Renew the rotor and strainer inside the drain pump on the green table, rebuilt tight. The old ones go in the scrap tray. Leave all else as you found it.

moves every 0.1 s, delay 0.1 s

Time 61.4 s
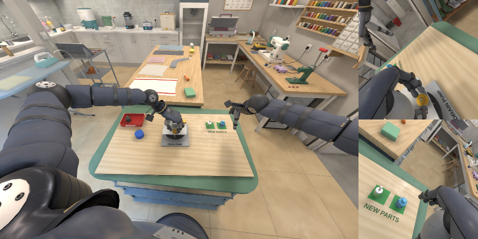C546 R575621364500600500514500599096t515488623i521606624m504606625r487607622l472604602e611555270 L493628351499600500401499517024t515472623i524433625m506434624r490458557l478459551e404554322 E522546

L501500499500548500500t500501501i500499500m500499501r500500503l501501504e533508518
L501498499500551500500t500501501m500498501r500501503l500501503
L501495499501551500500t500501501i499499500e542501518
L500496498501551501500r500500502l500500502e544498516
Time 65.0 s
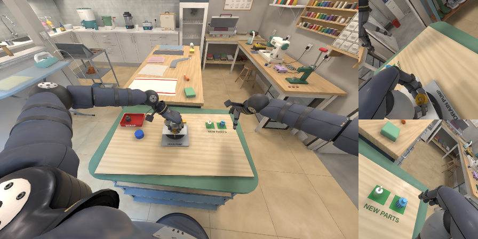C546 R575620364500600500514500599096t515488623i521606624m504606625r487607622l472604602e610554271 L494629351500600500400500505016t516468624i523437625m506438625r490459557l478459552e404555322 E522546

L499500498501471500500
L500499498501472500500e491501494
L500499498500474500500e492512495
R500499499 L500499499500484500500t502483494r499499500
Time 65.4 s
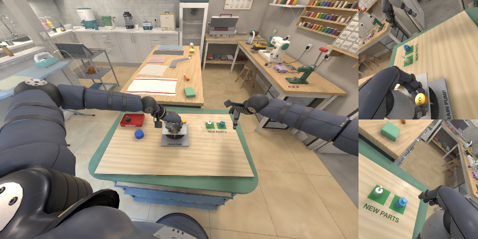C546 R575621364500600500514500599096t515488623i521606624m504606625r487607622l472604602e610555270 L493629351500600500409500458015t515468624i524437625m506438625r490458556l478458551e400553319 E522546

hold
hold
Lt502482494i498510497
Lt502486496i499507498m500508497
L501499499500503500500t500495499i500502499m500503499
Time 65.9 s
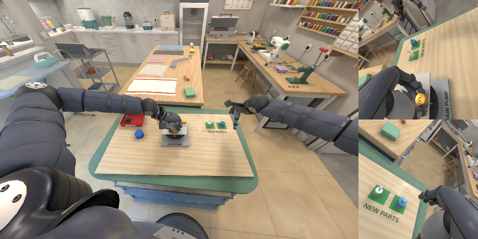C546 R575621364500600500514500599096t515488623i521606624m504606625r487607622l472604602e610554270 L493629351500600500411500454015t516468624i524437625m506438625r490457556l478458551e400553319 E522546

L501499499500508500500t500501500i500499500m500499500
L500498499500516500500t500502500i500498500m500498500
L500497499500524500500t500503500i500496500m500496500
L500497500500528500500t500503500i500496500m500496500
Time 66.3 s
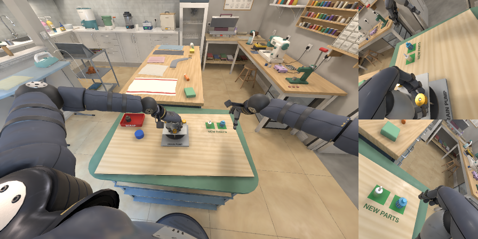C546 R575621364500600500514500599096t515488623i521606624m504606625r487607622l472604602e611554270 L494629351500600500404500471020t516470624i524435625m506436626r490457556l478458551e401553320 E522546

R500500500 L500497500500532500500t500503500i500498500
L500498500500537500500i500499500m500497500r500501502l500501501
L501498500500541500500t500502500r500502505l501502505
L501499499500545500500i500499500r500501504l500501503
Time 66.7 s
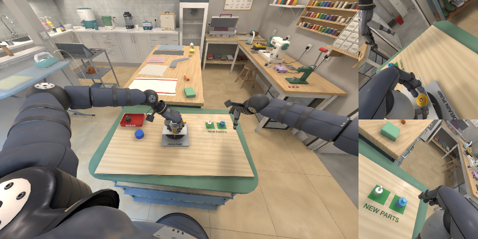C546 R575620364500600500514500599096t515488623i521606624m504606625r487607622l472604602e611554270 L493628351499600500402499521026t515473624i524433625m506432626r490458557l478458552e406557323 E522546

L501500499500548500500r501503504l501502505
L501497499500550500500m501500500r500502504l500501504e540503519
L501495498500551500500l501501504
L500496499500551500500r500500502
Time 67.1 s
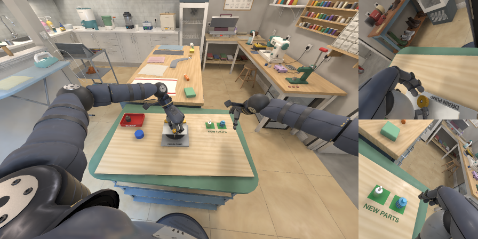C546 R575620364500600500514500599096t515488623i521606624m504606625r487607622l472604602e611554270 L494626351500600500442500581028t515474624i524432625m506431625r490461563l478461558e422560331 E522546

L499498500501551500500r500500502e542498512
L499500500501551501500l500500501
L499501500501551501500r500499501
L499504500501551501500r500499501e531494504
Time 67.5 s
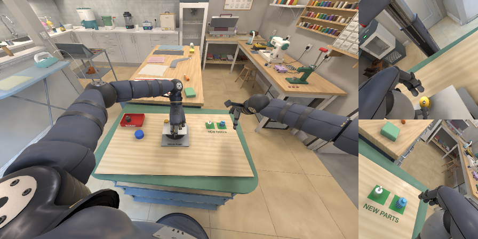C546 R575621364500600500514500599096t515488623i521606624m504606625r487607622l472604602e610555270 L494626350501600499515500599028t515475624i524432625m507431625r490461565l479461559e439560335 E522546

L499506501501549501500
L499507502501542501500
L500507501501533501500
L500504501501518500500
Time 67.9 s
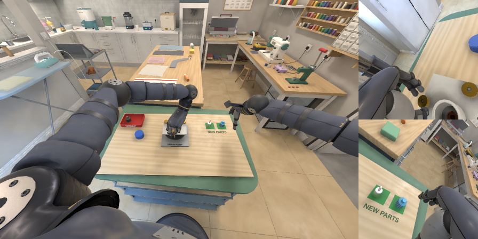C546 R575621364500600500514500599096t515488623i521606624m504606625r487607622l472604602e610555271 L493629351500600500573500568028t515475624i524432625m507431625r490460566l478461560e447559336 E522546

L500502501500506500500
hold
L500500499
Lt500497500i500503500m500505500
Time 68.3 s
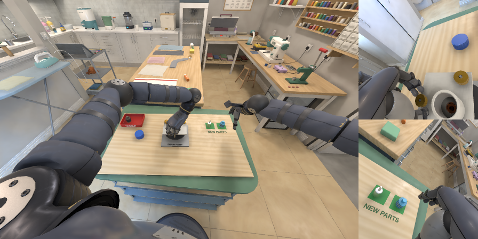C546 R575621364500600500514500599096t515488623i521606624m504606625r487607622l472604602e610555270 L494630351500600500580500559028t515475624i524432625m507431625r490460566l478461560e448559335 E522546

L500499500500498500500t500496500i500504500
L501500500500497500500m500506500
L500500500500497500500t500496500i500504500
L500500500500498500500t500498499i499500500m500501499
